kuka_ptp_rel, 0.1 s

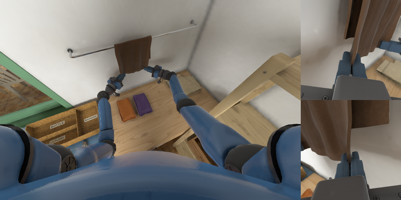R joints -5 44 37 95 -60 -100, 762 37 1079, 44 90 0, 90 -44 -1, 7. L joints 13 8 97 70 -42 -64, 674 206 1090, 90 -44 -2, -44 -90 3, 7. Torso joints 737. Base. Head 0 58. Camera 99 0 1648, 53 0 -85, 0 -100 0

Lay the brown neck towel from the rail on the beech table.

R: PTP_REL {A1 0.13, A2 -1.35, A3 3.07, A4 -1.53, A5 0.07, A6 2.59}
R: GRIP(0.0)
L: PTP_REL {A1 -0.06, A2 -0.38, A3 0.82, A4 -0.97, A5 -0.24, A6 1.44}
L: GRIP(6.4)
